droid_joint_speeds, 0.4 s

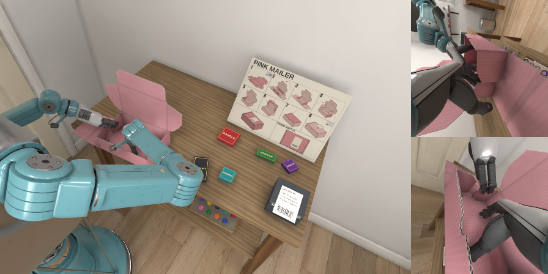R joints 61 40 -87 107 40 -44 28, 441 -73 15, 2 2 -100, 64 77 3, 96, tips 15 -10 123, 21 104 125, 4 107 125. L joints 14 21 -32 115 34 -54 -64, 460 61 57, 66 -3 -75, -3 100 -7, 53, tips 15 -13 124, 21 -81 126, 4 -81 125. Torso joints 321. Base. Camera -13 -574 841, 60 24 -76, 46 -88 8

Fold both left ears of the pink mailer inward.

[0.00, 0.00, 0.00, 0.00, 0.00, 0.00, 0.00, 0.11, 0.000, 0.000, 0.000, 0.000, 0.000, 0.000, 0.000, -0.004, 0.001, 0.00, -0.17, -0.06, -0.05, -0.38, -0.17, 0.15, 0.60, 0.001, -0.022, -0.003, 0.000, 0.015, -0.003, 0.000, 0.007, 0.000, 0.000, 0.000, 0.000, 0.000]
